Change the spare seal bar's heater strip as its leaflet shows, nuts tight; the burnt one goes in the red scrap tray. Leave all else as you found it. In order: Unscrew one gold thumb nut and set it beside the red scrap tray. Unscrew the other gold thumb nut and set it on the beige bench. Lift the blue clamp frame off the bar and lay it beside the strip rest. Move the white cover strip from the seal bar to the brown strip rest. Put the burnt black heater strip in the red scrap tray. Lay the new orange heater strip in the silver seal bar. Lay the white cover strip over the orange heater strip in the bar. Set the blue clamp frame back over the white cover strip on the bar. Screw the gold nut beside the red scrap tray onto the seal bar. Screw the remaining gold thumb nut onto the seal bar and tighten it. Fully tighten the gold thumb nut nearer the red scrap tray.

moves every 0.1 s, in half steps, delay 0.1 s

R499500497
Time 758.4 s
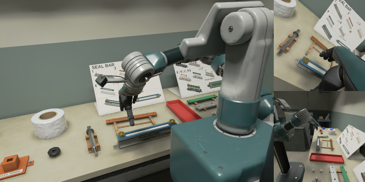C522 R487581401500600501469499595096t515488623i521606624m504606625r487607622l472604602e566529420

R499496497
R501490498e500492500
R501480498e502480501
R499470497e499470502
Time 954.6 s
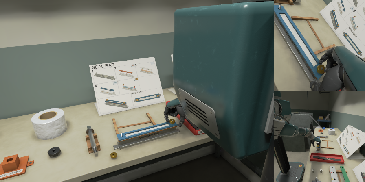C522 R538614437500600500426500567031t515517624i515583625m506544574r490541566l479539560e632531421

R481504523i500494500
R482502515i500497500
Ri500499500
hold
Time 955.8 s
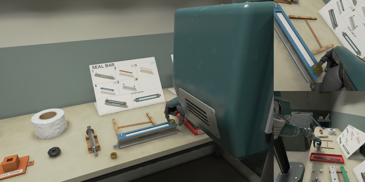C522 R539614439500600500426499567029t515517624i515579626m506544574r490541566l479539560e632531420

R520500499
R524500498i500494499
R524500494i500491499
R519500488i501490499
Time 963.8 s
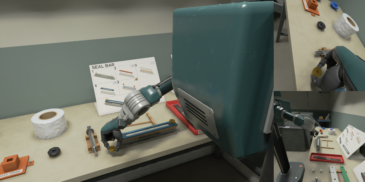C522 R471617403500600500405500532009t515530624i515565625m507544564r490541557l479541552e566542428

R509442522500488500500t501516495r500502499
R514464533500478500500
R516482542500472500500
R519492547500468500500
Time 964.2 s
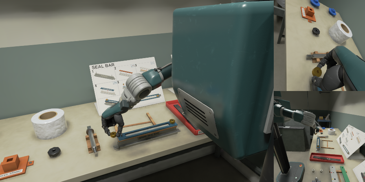C522 R474604409500600500402500522010t515530624i515565625m507545563r490543556l478541551e572529433

R520500545500466500500e517446511
R515504540500470500500e506450507
R510512531500482500500
R506518519
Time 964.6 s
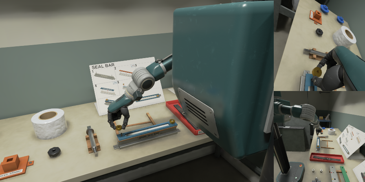C522 R478604418500600500400500501010t515530624i515565625m507545563r490543556l478541551e574521434

R504514508
hold
hold
R499500496
hold
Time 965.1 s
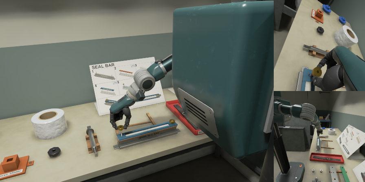C522 R479606421500600500400500498010t515530624i515565625m507545563r490543556l478541551e574521434

R499506497
R499510497
R501512498
R501510498
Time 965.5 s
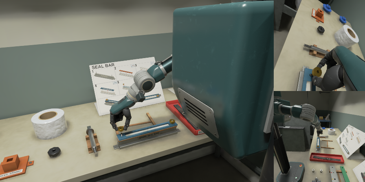C522 R479608421500600500400500498010t515530624i515565625m507545563r490543556l478541551e574522434

R499510497
R499510497
R499512497
R499512496
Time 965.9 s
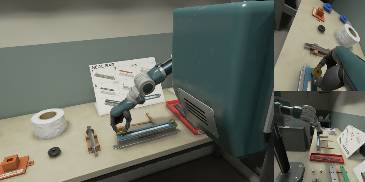C522 R479611421500600500400500498010t515530624i515565625m507545563r490543556l478541551e574525434

R499510496
R499510497
R499512497
R499512497
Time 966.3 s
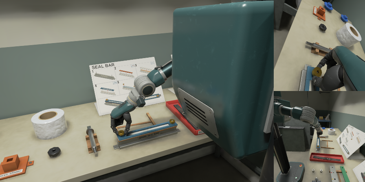C522 R479613421500600500400500498010t515530624i515564625m507545563r490543556l478541551e574527433

R499510497
R499500497
R499498497
hold
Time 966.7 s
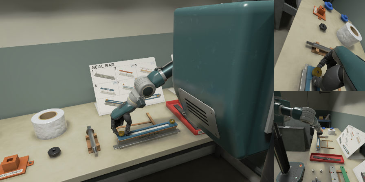C522 R479613421500600500400500498010t515530624i515564625m507545563r490543556l478541551e574527433

hold
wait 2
R499502496500514500500
R499502496500530500500
R499502497500536500500
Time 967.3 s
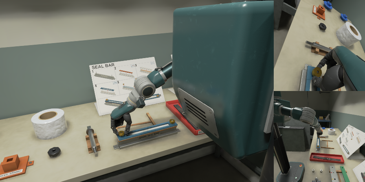C522 R479614421500600500400500502010t514530624i515564625m507545563r490543556l478541551e574528433

R499504497500536500500
R499504497500524500500
hold
R498502499
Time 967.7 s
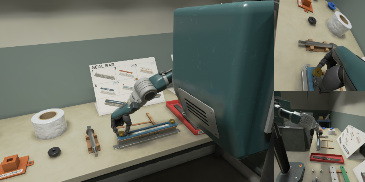C522 R479614421499600499403500525010t513530624i515564625m507545563r490543556l478541551e577536432

hold
Rt503513497i502489497
R501498496t501504499i501496499
R502494494t500499500i500501500
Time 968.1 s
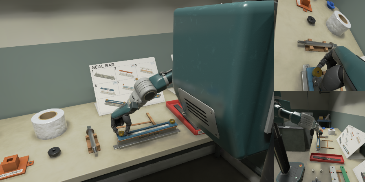C522 R479614421499600499403500526010t513529624i516564625m507545563r490543556l478541551e577536432

R502494494i500501500
R504496495t500498500i500501500
R507498494t500497500i500501500
R507500492t500493500i500504500m500500502r500499501l500499501
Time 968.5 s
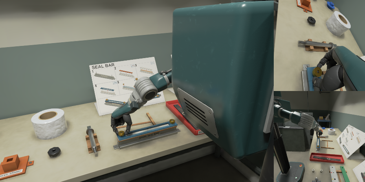C522 R480613420500600500403500525015t513527624i515569626m507545563r490543556l478541551e579536432

R509500493t501490500i500508499m500499506r500499502l501498503
R514500492i500508499r500498506l500498505
R525500503i500506499m500500506r500499504l500499503e518490504
R535500515t501498500m500500506r500499507l500500502
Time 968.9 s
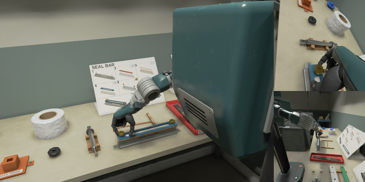C522 R482613419499600499403500525028t514519624i515579625m507544568r490541560l478539555e580536432

R539500510l501500502
R537500497501500498500i500492500
R522500476i501488500
R501500462i503486500l500500502
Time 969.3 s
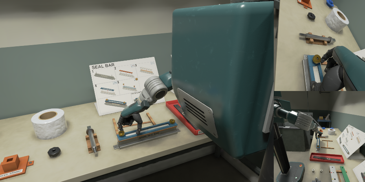C522 R490613421500600500404500526032t515517624i513586624m507544574r490541565l479539557e587535433

R478500456i503489500
R457500455i503495501l500500502
R452502478
R459502502i500505501
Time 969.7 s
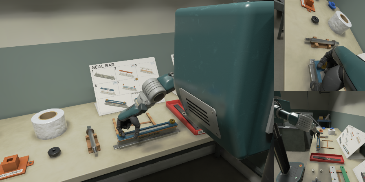C522 R485613414500600500403500526025t515517624i516571625m507544574r490541566l479539559e584537432

R482500519i499504500
R503498527i499504500e505486504
R522500527e521484506
R534500523i499500500e534486506
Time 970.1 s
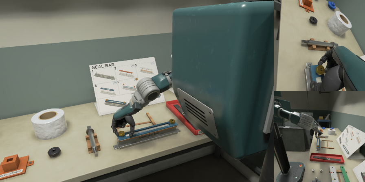C522 R482613419500600500403500525029t515517624i516578625m507544574r490541566l479539559e580536432

R540500513i499495500e539494504
R540502496i499490500e535496502
R524502475i501487500e515504499
R501500462i503488499
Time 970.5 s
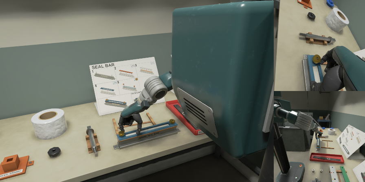C522 R490613421500600500403500526028t515517624i513577625m507544574r490541566l479539559e588535433

R476500459i502493499
R459500466i502499500
R455502484i500504501
R461500501i500507501
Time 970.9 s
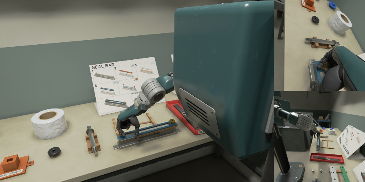C522 R485613415500600500403500526024t515517624i516568624m507544574r490541566l479539559e583537432

R481500517i499506501
R501498526i499504500
R522500527i499503500
R537500522
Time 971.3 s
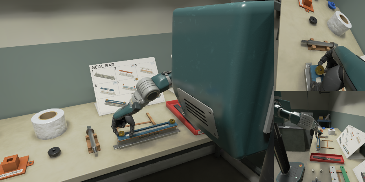C522 R482613420500600500403500525029t515517624i515580625m507544574r490541566l479539559e581536432

R543502511i500496500
R540502496i500491500e531492503
R522502474i502488500
R500500460i502489500
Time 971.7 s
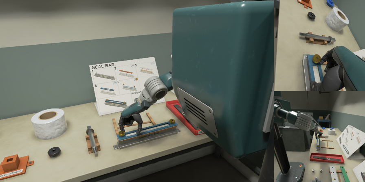C522 R490613421500600500403500526028t515517624i514577625m507544574r490541566l479539559e588535433

R475500457i502494500
R459500466i502499500
R455502484i501504501
R461502501i500508501
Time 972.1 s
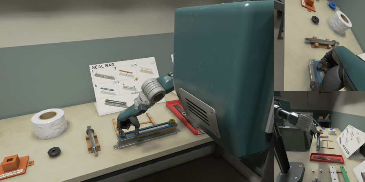C522 R485613415500600500403500526023t515517624i516568624m507544574r490541566l479539559e584537432

R481500517i499507501
R502498524
R522500527
R535500521
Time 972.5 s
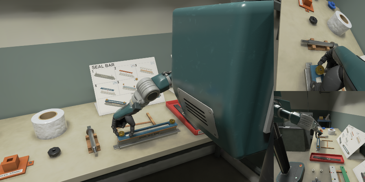C522 R482613419500600500403500525028t515517624i516578626m507544574r490541566l479539559e580537432

R543502511i499496499e537488505
R541502494i499490499
R522500474i501487499
R501500462i502489499
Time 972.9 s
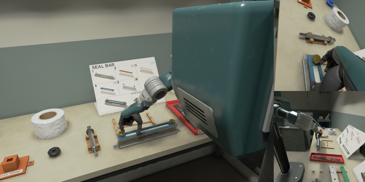C522 R490613421500600500403500526030t515517624i513580625m507544574r490541566l479539559e587535433

R476500459i502494499
R459502466
R455502484i501504501
R461500501i500508502
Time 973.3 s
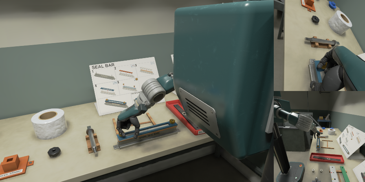C522 R485613415500600500403500526023t515517624i516567623m507544574r490541566l479539559e584538432

R481500517i500507502
R502498524i499505501
R522500527i499502500
R534500523
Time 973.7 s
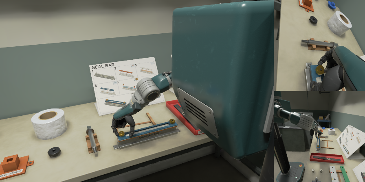C522 R483613420500600500403500525030t515517624i515580626m507544574r490541566l479539559e582536432

R541502509e537490505
R539502493i500491499
R522500474i502488500
R502500460i502489500
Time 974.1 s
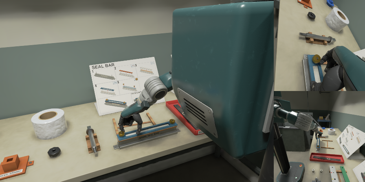C522 R490613421500600500404500526028t515517624i514577625m507544574r490541566l479539559e588536433

R477500458i502494500
R459502466
R454502485i501504500
R461500501i500508501
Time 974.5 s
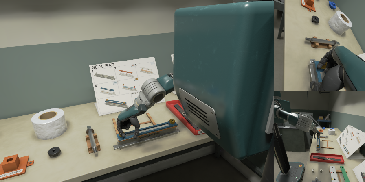C522 R485613415500600500403500526023t515517624i516567624m507544574r490541566l479539559e584538432

R481500517i500507501
R497500525i499504501e499486504
R494500521
R482502515
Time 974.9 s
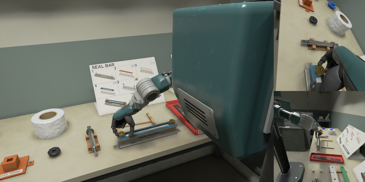C522 R481613419500600500403500525028t515517624i516576626m507544574r490541566l479539559e580537432

R483502505
hold
hold
hold
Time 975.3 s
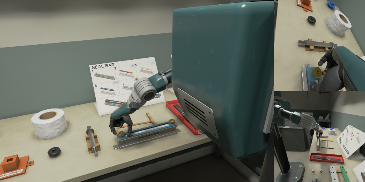C522 R479614421500600500403500525028t515517624i515576626m507544574r490541566l479539559e577536432

hold
hold
R499502497
hold
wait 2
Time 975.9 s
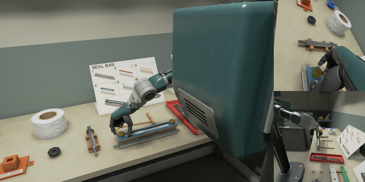C522 R479614421500600500403500525028t515517624i515576626m507544574r490541566l479539559e577537432

R506498496
R511498493
R518498492
R521498490
R520500499
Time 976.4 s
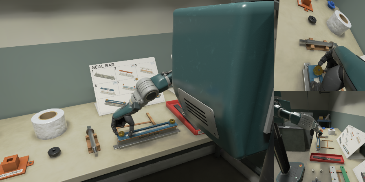C522 R481614420500600500403500525028t515517624i515576626m507544574r490541566l479539559e580537432

R518502509
R519502511i500493499
R523500506i500490499
R523500500i501488499
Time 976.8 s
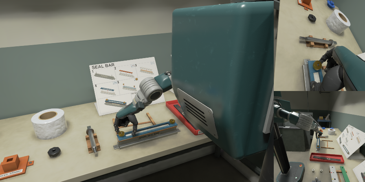C522 R485613421500600500403500525032t515517624i514584626m507544574r490541566l479539559e584536432

R520500492i502487499
R514500484i503487499
R508500479
R497500478
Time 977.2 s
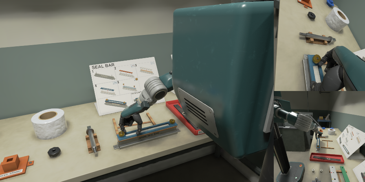C522 R490613421500600500403500526025t515517624i515571624m507544574r490541566l479539559e588537432

R493502478i501500500e489498500
R489500479i500503501e485500499
R483500481i500506501e484506498
R478500484i499508502e482506498
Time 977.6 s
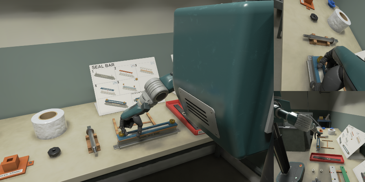C522 R489613417500600500403500526023t515517624i516567624m507544574r490541566l479539559e586537432

R476502489i499511502e479502499
R477502498i499512502
R481500506i499513501
R485498512i499510500
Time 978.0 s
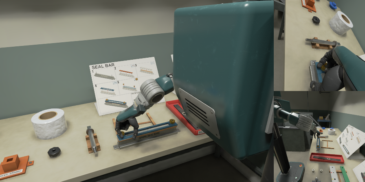C522 R484614415500600499403500525026t515517624i516572626m507544574r490541566l479539559e582538432

R491500514
R497500514i499501500
R503498514i500496500
R510498514i500495500
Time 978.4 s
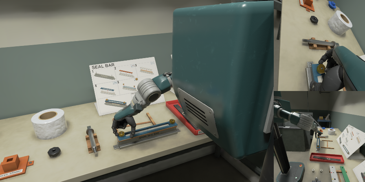C522 R482614418500600500403500525030t515517624i515582626m507544574r490541566l479539559e581537432

R514500514i500494499
R519502511i500492499
R521502506i500490499
R522502497i500488499
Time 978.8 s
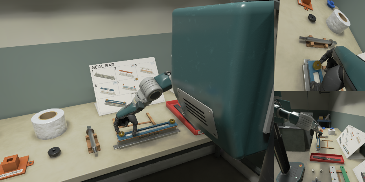C522 R485613421500600500403500525032t515517624i514584625m507544574r490541566l479539559e583536433

R521500490i501486499
R514500484i502487499
R508500479i502490500
R499500478i502496500
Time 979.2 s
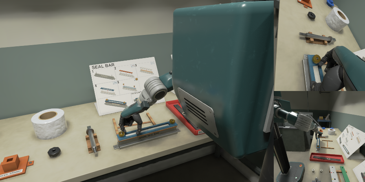C522 R489613421500600500403500526025t515517624i515570624m507544574r490541566l479539559e588537432

R493502478i501500501
R489500479i501503501
R484500479i500506501
R480502484i500509501
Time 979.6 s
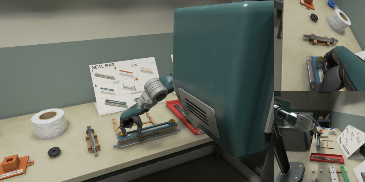C522 R488613417500600500403500526023t515517624i516566624m507544574r490541566l479539559e587538432

R478502490i499511501
R478500496i499513501e478494501
R480500503i498513501
R485500512i498511501
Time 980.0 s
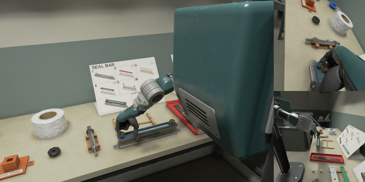C522 R484614415500600499403500525025t515517624i516571625m507544574r490541566l479539559e582538432

R493500514i499506500
R499500515i499500500
R503500514i500496500
R508500514i500494500
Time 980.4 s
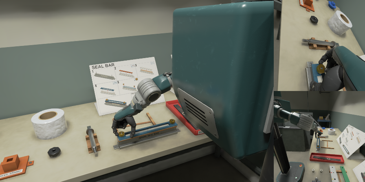C522 R482614418500600500403500525031t515517624i515582626m507544574r490541566l479539559e581537432

R514500514i501493500
R519500511i500492499
R523500506i500490499
R522502497i501488499
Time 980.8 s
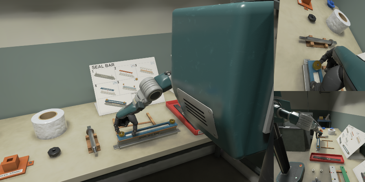C522 R485614421500600500403500525031t515517624i514583626m507544574r490541566l479539559e584536433

R521500490i502487499
R514500484i503489499
R506500479i502492499
R497500478i501498500
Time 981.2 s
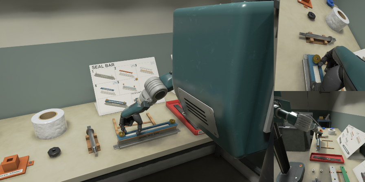C522 R489614421500600500403500526025t515517624i515571624m507544574r490541566l479539559e588536433

R493500478i500501501
R489502479i500504501
R484502479i500507501
R480500484i500509501
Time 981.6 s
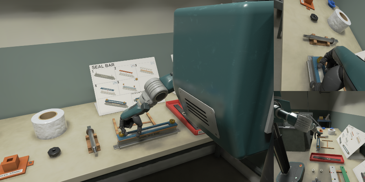C522 R488614417500600500403500526023t515517624i516566624m507544574r490541566l479539559e587538432

R478500490i500512502e479500499
R478502496i499514502e477494500
R480500503i498515501e483496500
R485500512i498512500e489498500
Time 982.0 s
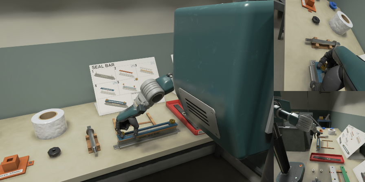C522 R484614415500600499403500525025t515517624i517572625m507544574r490541566l479539559e582538432

R491500512e496496500
R498500512i500497500
R500500513i500494500
R486502514i500494500
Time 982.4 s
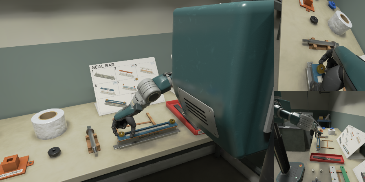C522 R482614418500600500403500525031t515517624i515582625m507544574r490541566l479539559e581537432

R474502514i500495500
R479502505i500497500
R492500499i500499500
hold
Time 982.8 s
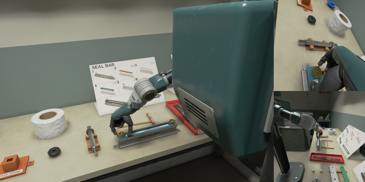C522 R479614421500600500403500525028t515517624i515576625m507544574r490541566l479539559e578537432

hold
R499496497500490500500
R499492497500478500500
R499488497502472501500
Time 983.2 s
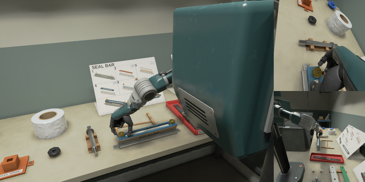C522 R479614421500600500403500523028t515517624i515576625m507544574r490541566l479539559e578536432

R499486497502470501500e486452508
R499486496500468500500
R501488498500470500500
R500488500500472500500
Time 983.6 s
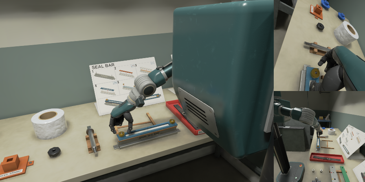C522 R479611421500600500400500500028t515517624i515576625m507544574r490541566l479539559e575527434

R501488498500476500500
R499492497500484500500
hold
hold
